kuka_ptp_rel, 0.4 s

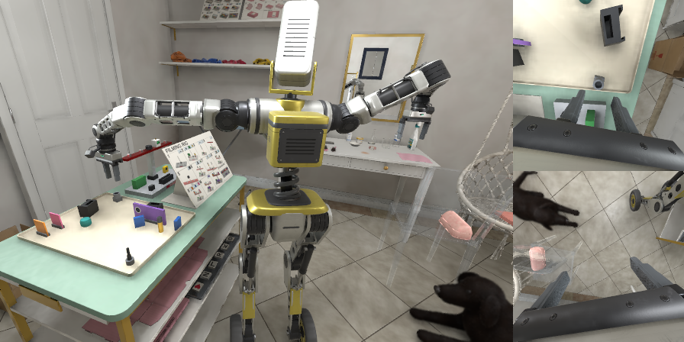R joints 29 129 -54 83 -54 78 143, 193 -650 338, 0 0 -100, 0 100 0, 110. L joints 19 92 -52 50 -65 67 100, 232 728 125, 0 0 -100, 54 84 -1, 48. Torso joints 443. Base. Camera -782 228 560, 92 -13 -37, -13 -99 4

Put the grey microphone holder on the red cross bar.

L: PTP_REL {A1 -0.43, A2 -6.90, A3 -0.17, A4 -6.24, A5 -1.70, A6 -2.75, A7 -2.23}
